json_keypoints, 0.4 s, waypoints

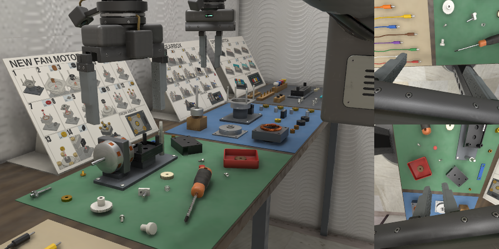R 426 -91 250, 0 0 -100, 97 26 0, 21. L 390 291 221, 0 -1 -100, -30 -95 1, 110. Base. Camera 57 739 345, 45 -86 -26, -89 -46 -1
{"right": {"points": [426.5, -91.0, 370.0, 406.0, -96.0, 250.1, 445.9, -85.3, 249.9]}, "left": {"points": [390.0, 292.2, 340.7, 370.2, 229.3, 221.2, 409.0, 353.4, 220.2]}, "base": [0.0, 0.0, 0.000]}

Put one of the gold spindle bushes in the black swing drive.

{"right": {"points": [497.7, -141.3, 292.2, 480.9, -129.6, 172.2, 515.1, -152.8, 172.3]}, "left": {"points": [390.6, 291.9, 340.7, 370.6, 229.1, 221.2, 409.5, 353.2, 220.2]}, "base": [0.0, 0.0, 0.001]}
